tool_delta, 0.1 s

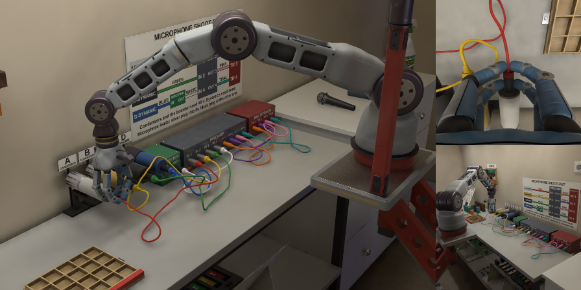R -276 754 1343, 7 100 -5, -62 0 -79, 3, tips 19 -9 146, 18 10 146, -18 15 147, -18 -14 146. Base. Camera 866, 0 41 91, 100 0 0

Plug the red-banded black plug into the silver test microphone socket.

R501500500500500500527t500485500i500514500m500509500r500490500 B500500500
